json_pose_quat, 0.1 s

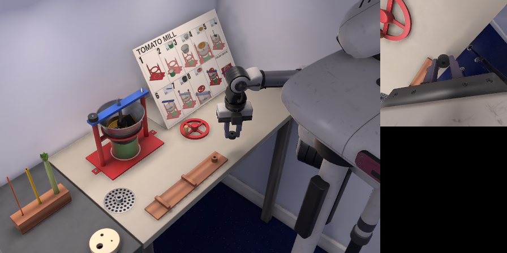R 581 -5 896, 1 0 -100, -46 -89 0, 28. Base. Camera -165 674 1802, 62 -42 -66, -56 -83 0
{"arm": {"position": [0.581, -0.005, 0.896], "rotation": [0.000, 0.971, -0.238, 0.004], "gripper": 0.028}, "base": [0.000, 0.000, 0.000]}

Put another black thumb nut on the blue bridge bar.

{"arm": {"position": [0.601, 0.016, 0.940], "rotation": [0.003, 0.986, -0.165, -0.002], "gripper": 0.001}}
